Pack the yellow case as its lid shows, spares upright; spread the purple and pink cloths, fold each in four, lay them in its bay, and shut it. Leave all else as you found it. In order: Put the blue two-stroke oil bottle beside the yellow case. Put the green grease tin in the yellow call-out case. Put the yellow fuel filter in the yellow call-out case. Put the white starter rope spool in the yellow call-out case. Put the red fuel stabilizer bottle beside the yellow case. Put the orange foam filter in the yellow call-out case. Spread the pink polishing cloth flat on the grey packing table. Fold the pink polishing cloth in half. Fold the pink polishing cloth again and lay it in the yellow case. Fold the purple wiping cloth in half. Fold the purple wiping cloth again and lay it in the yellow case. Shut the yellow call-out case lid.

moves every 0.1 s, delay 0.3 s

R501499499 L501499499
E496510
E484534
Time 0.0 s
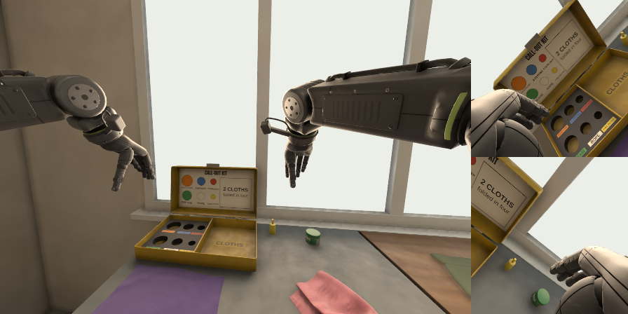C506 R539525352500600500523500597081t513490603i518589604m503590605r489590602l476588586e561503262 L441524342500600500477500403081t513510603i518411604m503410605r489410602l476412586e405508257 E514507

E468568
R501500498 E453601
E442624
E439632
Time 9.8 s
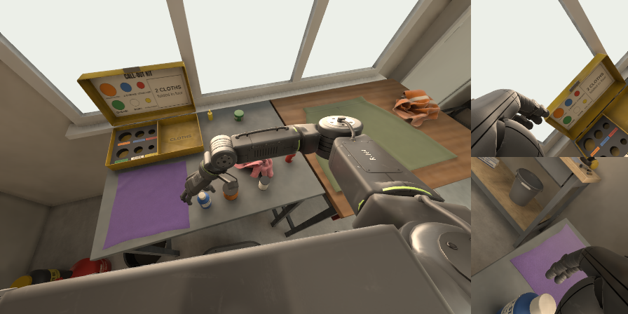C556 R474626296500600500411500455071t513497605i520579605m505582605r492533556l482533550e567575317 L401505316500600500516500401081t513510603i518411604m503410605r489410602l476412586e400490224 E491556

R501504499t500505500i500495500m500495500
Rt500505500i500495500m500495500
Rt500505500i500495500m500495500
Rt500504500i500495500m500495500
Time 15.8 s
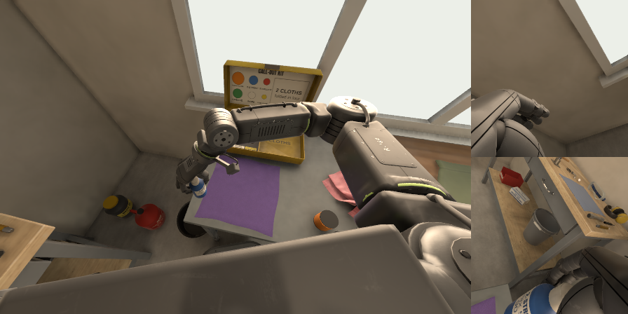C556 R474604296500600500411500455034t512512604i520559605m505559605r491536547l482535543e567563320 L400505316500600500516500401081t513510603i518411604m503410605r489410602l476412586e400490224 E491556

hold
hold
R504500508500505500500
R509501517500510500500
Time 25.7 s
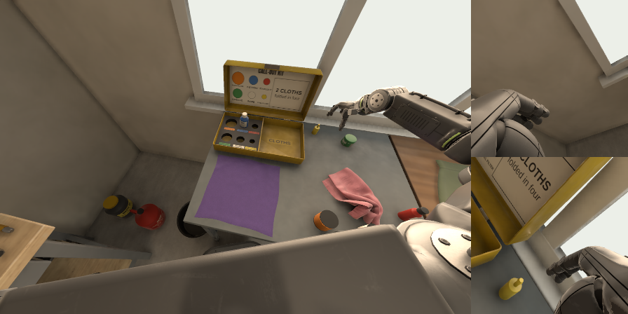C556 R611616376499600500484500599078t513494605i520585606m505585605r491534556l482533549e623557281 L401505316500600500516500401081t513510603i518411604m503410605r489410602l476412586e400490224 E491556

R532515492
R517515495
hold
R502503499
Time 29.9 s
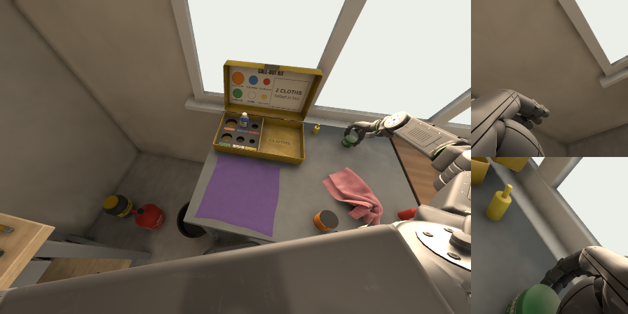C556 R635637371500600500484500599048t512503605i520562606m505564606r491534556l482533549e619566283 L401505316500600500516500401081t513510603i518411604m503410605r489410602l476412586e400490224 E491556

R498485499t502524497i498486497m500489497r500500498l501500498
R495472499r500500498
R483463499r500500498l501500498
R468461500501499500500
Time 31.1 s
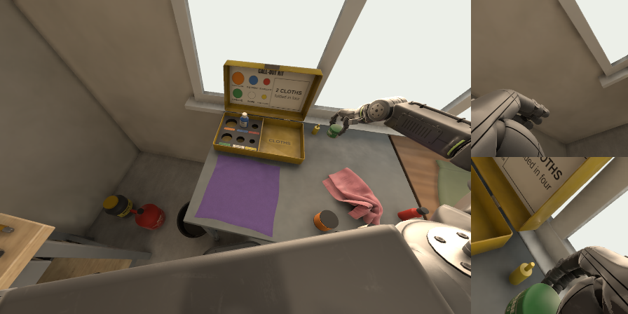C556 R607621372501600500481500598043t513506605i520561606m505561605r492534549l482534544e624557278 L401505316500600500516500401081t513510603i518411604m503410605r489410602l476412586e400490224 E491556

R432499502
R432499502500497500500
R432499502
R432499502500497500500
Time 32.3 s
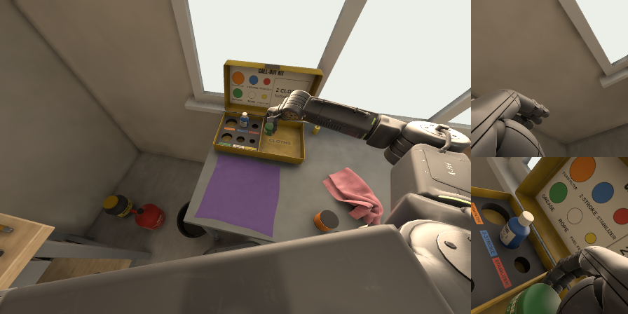C556 R537621374500600500473500596043t513506605i520561606m505561605r492534548l482534543e603566303 L401505316500600500516500401081t513510603i518411604m503410605r489410602l476412586e400490224 E491556

R435501501501497501500e450505522
R438503501
R443507501501498500500
R451512501500498500500
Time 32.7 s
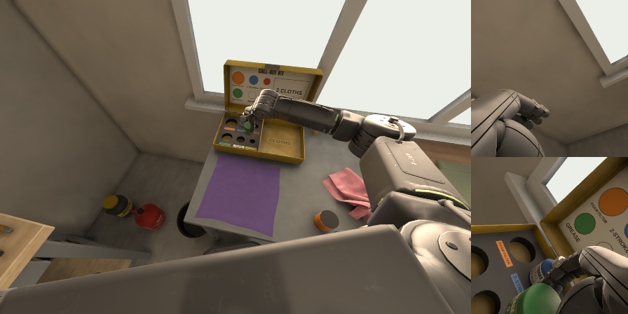C556 R514621375501600500471500596043t513506605i520561606m505561605r492534548l482534543e588570312 L401505316500600500516500401081t513510603i518411604m503410605r489410602l476412586e400490224 E491556

R465517501
R480519500
R492514499
R499507499
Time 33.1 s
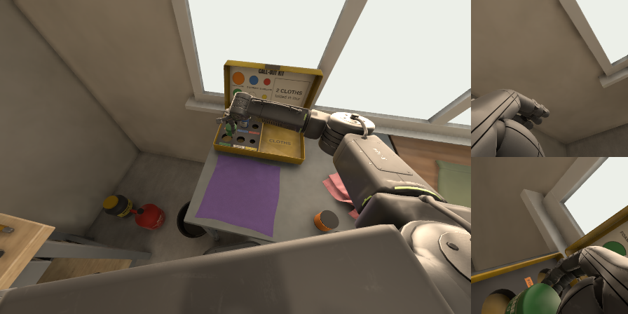C556 R495625376501600500468500595043t513506605i520561606m505561605r492534548l482534543e571572317 L401505316500600500516500401081t513510603i518411604m503410605r489410602l476412586e400490223 E491556

hold
hold
hold
hold
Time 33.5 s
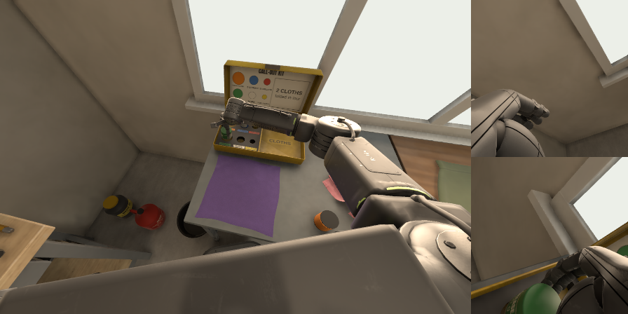C556 R491629376500600500468500595043t513506605i520561606m505561605r492534548l482534543e565575317 L401505316500600500516500401081t513510603i518411604m503410605r489410602l476412586e400490223 E491556

hold
R502499499
R503499499
hold
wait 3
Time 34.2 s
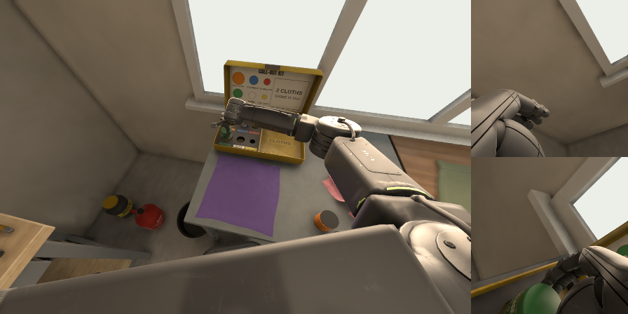C556 R492629376500600500468500595043t513506605i520561606m505561605r492534548l482534543e565575317 L401505316500600500516500401081t513510603i518411604m503410605r489410602l476412586e400490223 E491556

R501501498
R500503497499500499500
R500505497
R500506498
R501506499
R501506499
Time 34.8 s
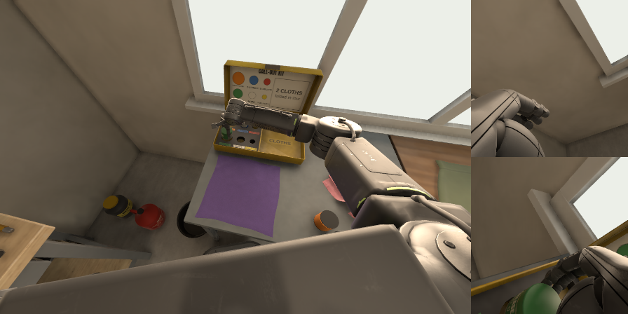C556 R492630376501600500468500595043t513506605i520561606m505561605r492534548l482534543e566575317 L401505316500600500516500401081t513510603i518411604m503410605r489410602l476412586e400490223 E491556

R501506499
R501506499
R501506499
R501506499
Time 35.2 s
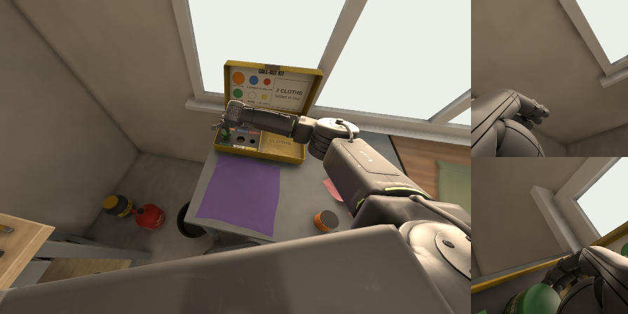C556 R492632375501600499467501595043t513506605i520561606m505561605r492534548l482534543e565577316 L401505316500600500516500401081t513510603i518411604m503410605r489410602l476412586e400490223 E491556

R501506499
R501505499
R501503499
hold
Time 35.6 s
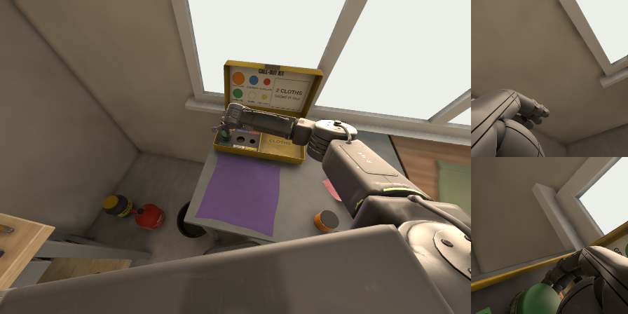C556 R492635375501600499467501595043t513506605i520561606m505561605r492534548l482534543e564577316 L401505316500600500516500401081t513510603i518411604m503410605r489410602l476412586e400490223 E491556

R501500499
hold
hold
R502499498t500513499i500493498m500494498e501497501
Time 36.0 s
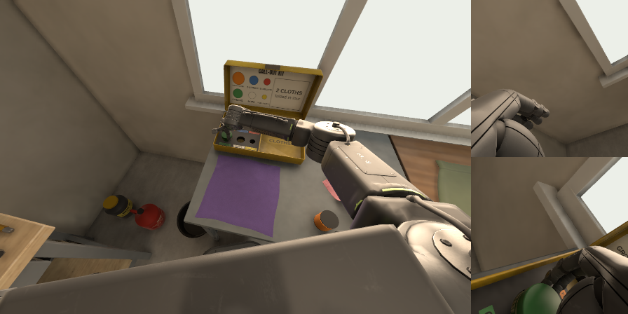C556 R492636375501600499467501595043t513506605i520561606m505561605r492534548l482534543e564578316 L401505316500600500516500401081t513510603i518411604m503410605r489410602l476412586e400490223 E491556

R502498497t500501500i500499500m500499500
R502497497t500499500i500501500m500501500
Rt500499500i499502500m500502500
Rt500498500i499502500m500502500
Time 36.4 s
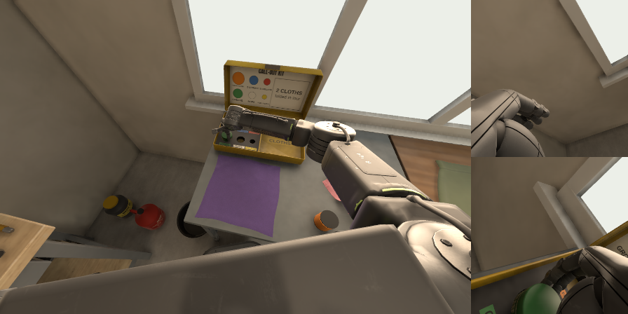C556 R492636375501600499467501595043t512505605i520561606m505561605r492534548l482534543e564578316 L401505316500600500516500401081t513510603i518411604m503410605r489410602l476412586e400490223 E491556

Rt500498500i500502500m500502500
Rt500493500i500511500m500512500r500500502l500500501
Rt500494500i500513500m500513500r500500503l500499503
Rt500498500m500509500l500499502
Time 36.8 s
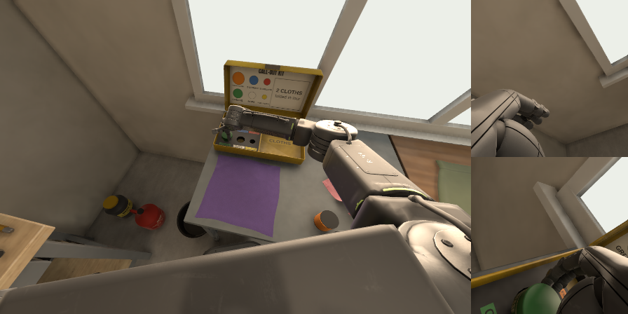C556 R492636375501600499467501595049t512503605i520564606m505564605r492534548l482534543e565577316 L401505316500600500516500401081t513510603i518411604m503410605r489410602l476412586e400490223 E491556

R501492499t500503500i500502500m500502500r500500505l500499504
R501479499t500504500
R501464499t500504500l500500503
R501452499r500500502
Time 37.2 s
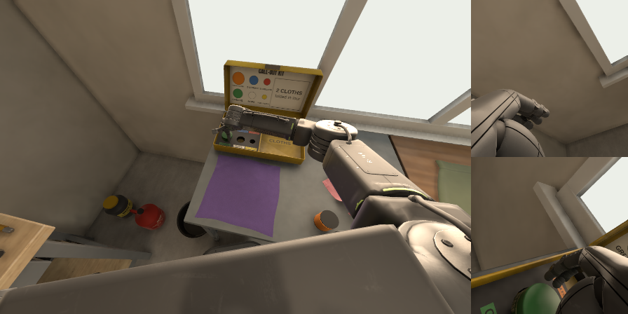C556 R492636375501600499467501595066t512498605i520577606m505577606r492534551l482534546e565577316 L401505316500600500516500401081t513510603i518411604m503410605r489410602l476412586e400490223 E491556

R501446498i500500499e506474508
R502444499l501500501
R501443499
R501443499e503467507
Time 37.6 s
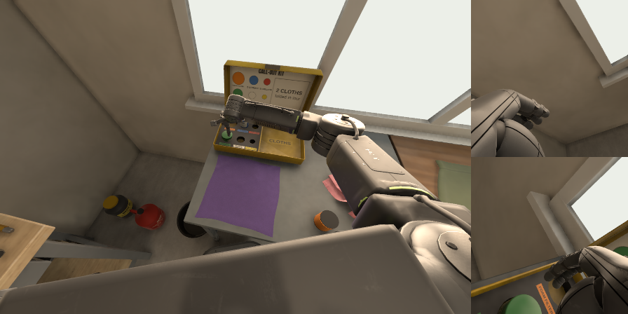C556 R492624375501600500468501595061t512503605i520576606m505576606r492534555l482533549e566573317 L401505316500600500516500401081t513510603i518411604m503410605r489410602l476412586e400490223 E491556

R507445499e507461506
R519449500e518456502
R535461502e530465496
R552477504
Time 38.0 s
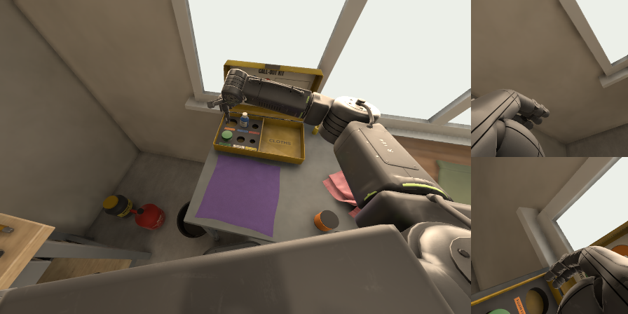C556 R492604375501600500467501595060t512503605i520576605m505576606r492534556l482533550e568564320 L401505316500600500516500401081t513510603i518411604m503410605r489410602l476412586e400490223 E491556

R562491506
R567498506
R569500506500500500500
R569499506
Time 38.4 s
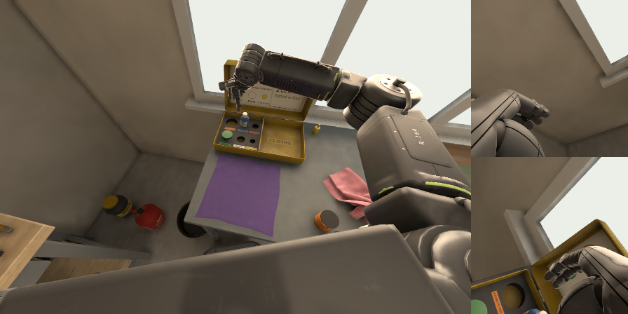C556 R504592376501600500467501595060t512503605i520576605m505576606r492534556l482533550e577551320 L401505316500600500516500401081t513510603i518411604m503410605r489410602l476412586e401490224 E491556

R569499506
R568500506
R568500506500500500500
R568500506
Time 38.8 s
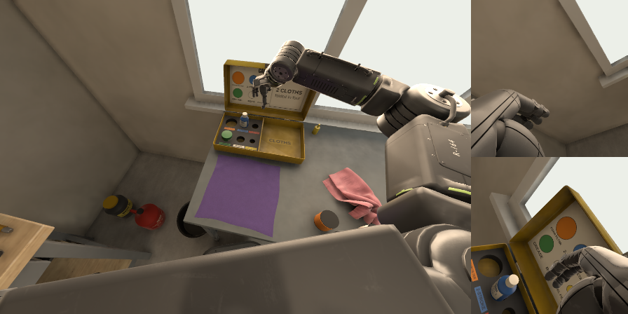C556 R527591379501600500467500595060t512503605i520576605m505576606r492534556l482533550e594552312 L401505316500600500516500401081t513510603i518411604m503410605r489410602l476412586e400490224 E491556

R568499506
R568500505
R568499506e520495478
R568499506
